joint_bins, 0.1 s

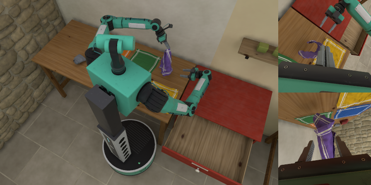R joints 33 18 -20 60 93 -93 87, 628 -138 973, -19 91 -38, -98 -21 0, 56. L joints 81 35 -81 100 94 -62 10, 608 23 1199, 9 -57 -82, -80 -53 28, 2. Torso joints 832. Base. Camera -387 -556 2385, 38 36 -85, 64 -77 -4

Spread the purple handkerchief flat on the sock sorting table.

127 127 128 128 128 128 128 131 128 127 128 126 129 125 118 0 128 128 128 128
